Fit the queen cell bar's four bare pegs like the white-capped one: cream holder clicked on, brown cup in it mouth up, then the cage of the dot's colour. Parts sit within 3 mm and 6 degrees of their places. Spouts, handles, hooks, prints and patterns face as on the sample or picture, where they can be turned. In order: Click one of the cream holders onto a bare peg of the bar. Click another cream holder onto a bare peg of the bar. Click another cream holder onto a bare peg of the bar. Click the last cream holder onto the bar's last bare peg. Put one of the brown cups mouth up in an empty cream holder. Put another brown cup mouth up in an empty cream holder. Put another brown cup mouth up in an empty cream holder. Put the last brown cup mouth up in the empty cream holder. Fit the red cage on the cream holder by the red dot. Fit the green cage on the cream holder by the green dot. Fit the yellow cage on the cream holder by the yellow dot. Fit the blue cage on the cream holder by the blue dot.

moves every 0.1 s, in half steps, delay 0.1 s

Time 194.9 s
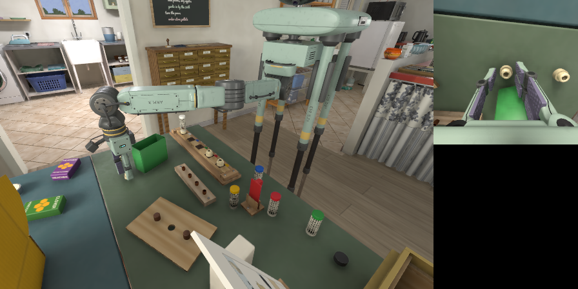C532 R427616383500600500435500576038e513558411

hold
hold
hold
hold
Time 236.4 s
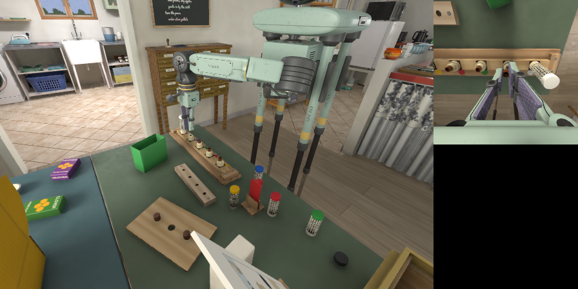C532 R475599436500600499442501582010e556539396

hold
hold
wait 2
R498506501
R498514501
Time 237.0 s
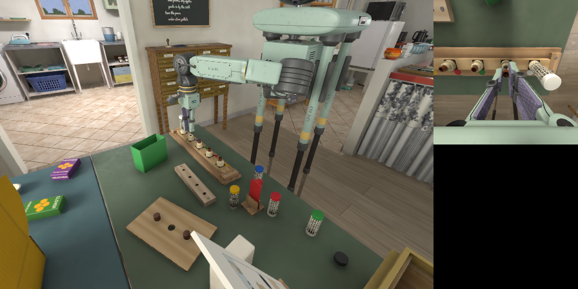C532 R475601437500600500442500582010e556540395

R498518501
R499516498e499518494
R500516500e499518494
R500516500e500512496
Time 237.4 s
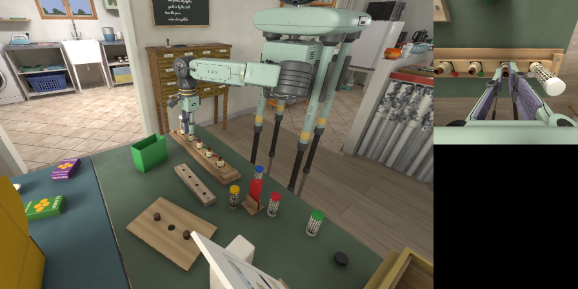C532 R475604437500600500442500582010e555542395

R500516500e501506497
R500516500e502502499
R500508500e502502499
R500504500
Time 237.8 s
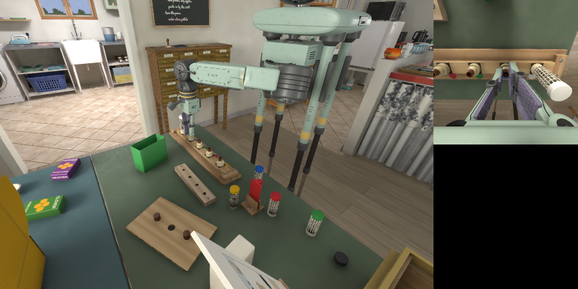C532 R475606437500600500442500582010e555543394

R500502500
hold
hold
R500502500501500502510
hold
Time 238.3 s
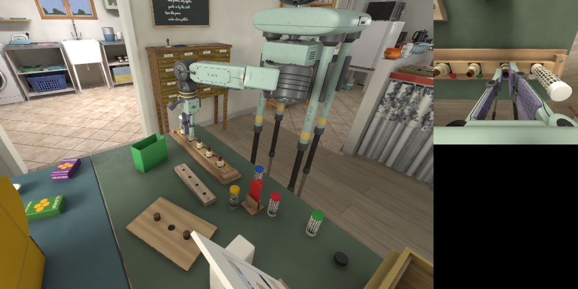C532 R475606437500600500442500582010e555544394

hold
hold
hold
hold
R500494500500500500521
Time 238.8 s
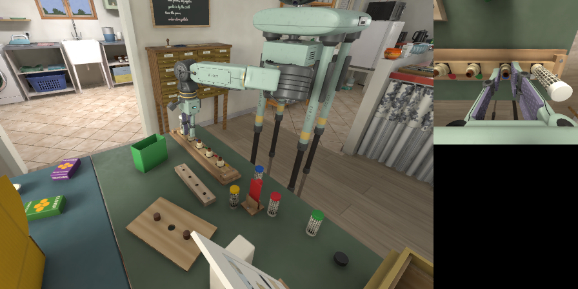C532 R475606437500600500442500582021e555544394

R500486500
R505472493
R514458479498502501500
R529454460496504505500
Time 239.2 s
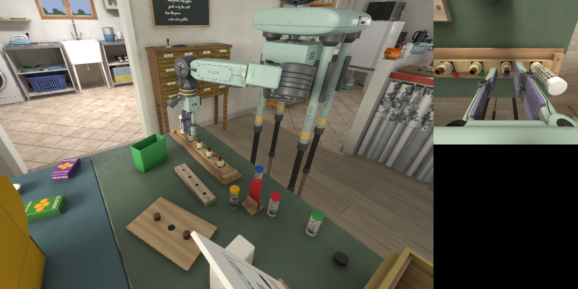C532 R476602436499600500442500582037e556543395

R547464438494508510500
R559476422491512514500
R564484415489514517500
R565488412488516520500
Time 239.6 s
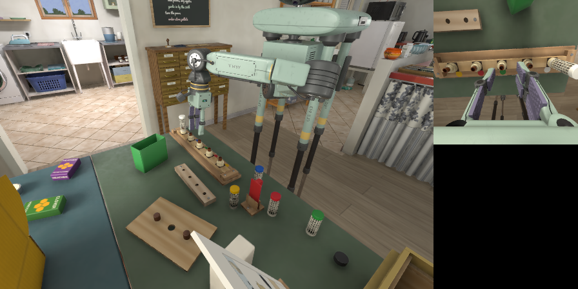C532 R486595422491599495448500586042e572541394

R563490413489518522500
R563492413489520522500
R563494413488520524500
R563494413489520526500e616584537
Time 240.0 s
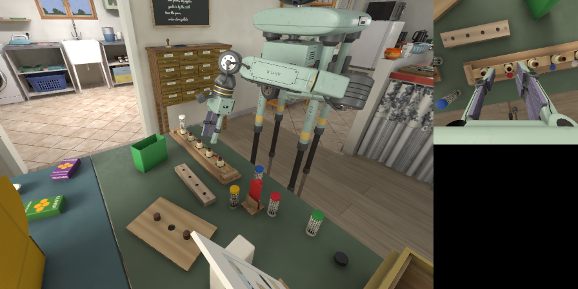C532 R501593402471595489462499592042e607554398

R563492413490520528500
R562492414490520528500
R563492413491520527500
R563492416493520526500
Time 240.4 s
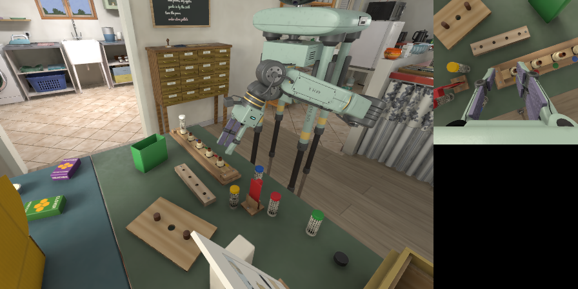C532 R513591386453587488474499597042e623569406

R562492414494520528500
R563492413496520527500
R564492415495518525500
R563494418496516522500
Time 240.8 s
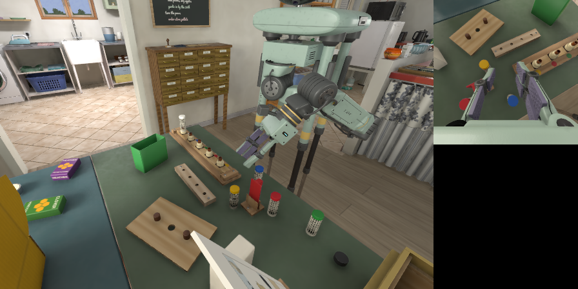C532 R526589367435576494489499599042e632585415

R562500419498514519500
R554510425498512514500
R543522440498508510500
R531526459499504507500
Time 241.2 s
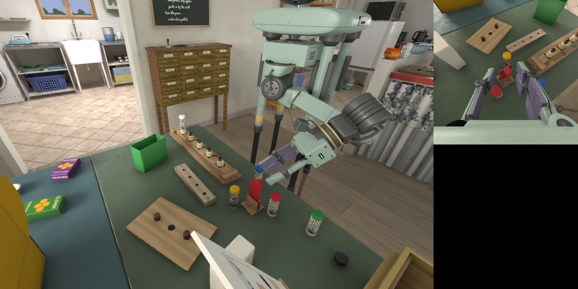C532 R539590351425566500499499600042e631593416

R516524478
R504518491498500501500
R499508498
hold
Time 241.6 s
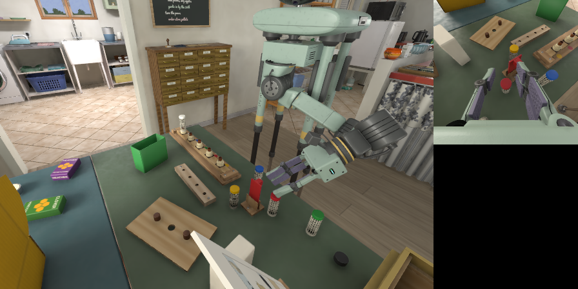C532 R542595347423564500500500600042e630596416

hold
hold
hold
R501512502
R501526502
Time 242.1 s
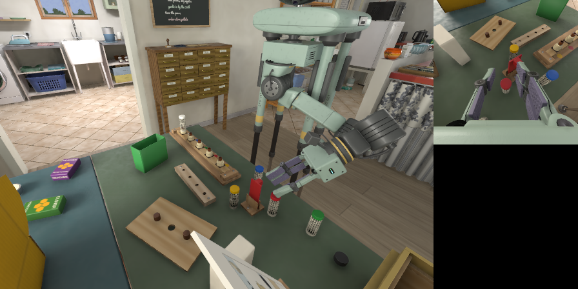C532 R542595347423564500500500600042e630596417

R500542500
R500550500
R500548500
R500540500
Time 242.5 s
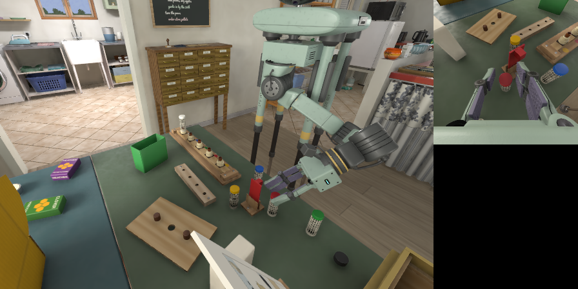C532 R542604347423564500500500600042e630601418

R500530500
R500518500
hold
hold
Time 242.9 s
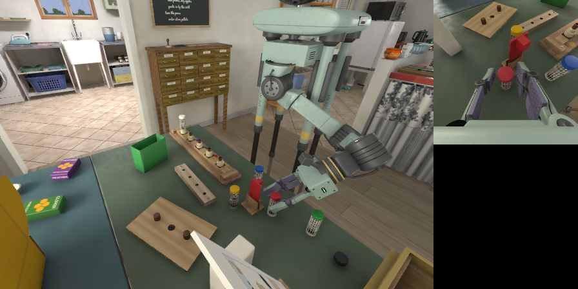C532 R542609347423564500500500600042e629604420

R500500500500500500478
hold
hold
hold
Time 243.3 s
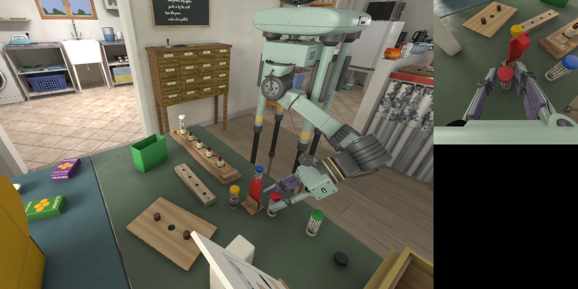C532 R542609347423564500500500600027e629604420

hold
hold
hold
R500500500500500500494
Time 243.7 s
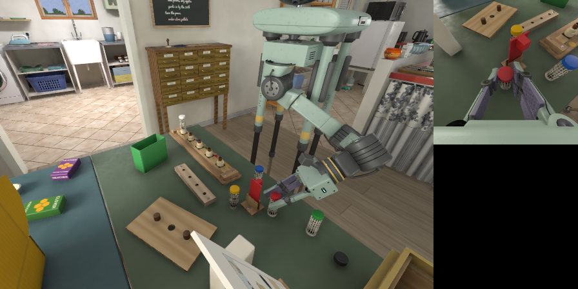C532 R542609347423564500500500600025e629604420

R500498500
R500490500
R500476500
R499454503
R497432504
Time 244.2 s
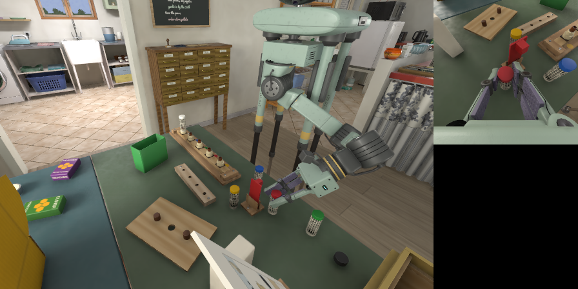C532 R542606347423564500500500600025e630603420

R493412508
R488400515
R474404533500498500500
R459422552
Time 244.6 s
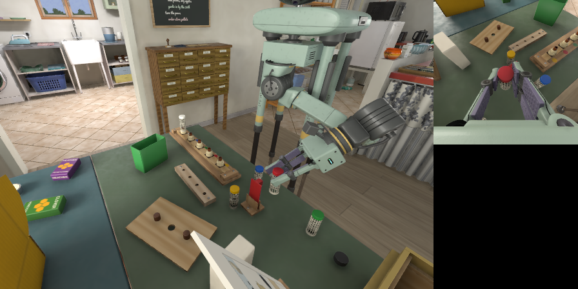C532 R539585351424564500499500600025e631591415

R446456570500496500500
R437488584500496500500
R431508589501494502500
R429512590501494502500
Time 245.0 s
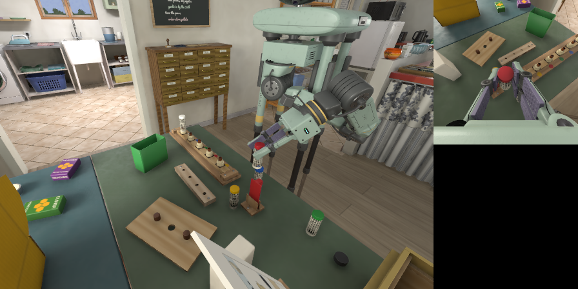C532 R528579365424565497496500600025e632589416

R433510588501494502500
R432510591501494502500
R432510591500494500500
R431512589500494500500
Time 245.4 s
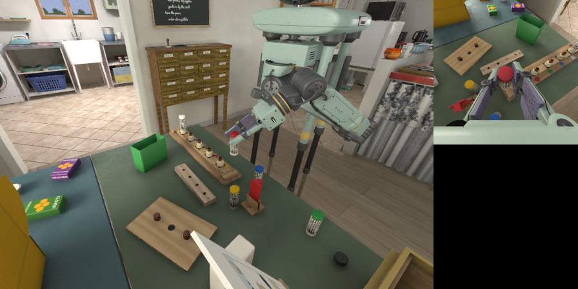C532 R514582384424564493491500600025e632590417

R433516588
R436520585501496502500
R448528569
R457534556501498502500
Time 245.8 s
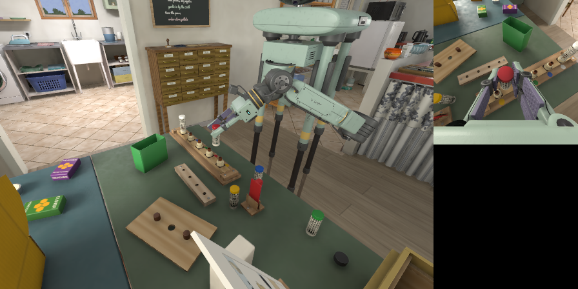C532 R499586404424564490487500599025e627586411

R476532532
R489526514
R497516504
hold
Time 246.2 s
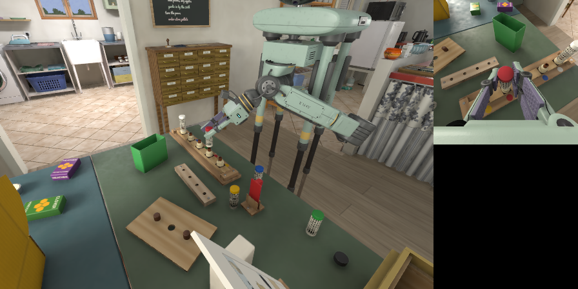C532 R495591408424564490487500599025e625588410

hold
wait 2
R500508500
R501516502
R501522502
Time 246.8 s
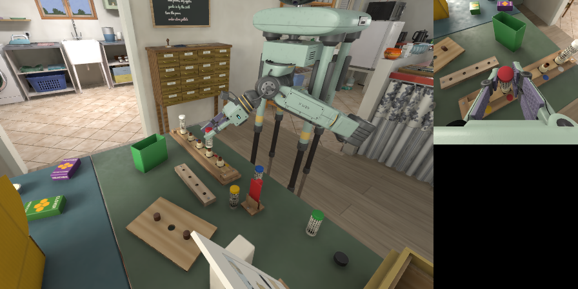C532 R495592408424564490487500599025e625589410

R500524500
R500524500
R500522500
R500520500
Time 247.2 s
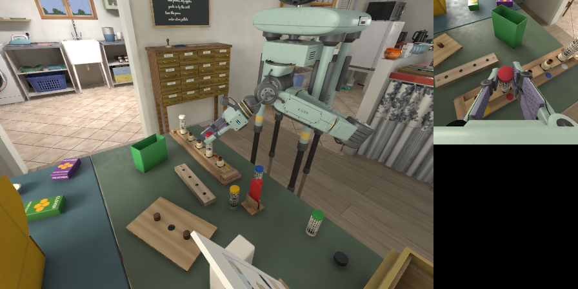C532 R495598408424564490487500599025e626593412

R500524500
R500520500501500497500
hold
R500510500
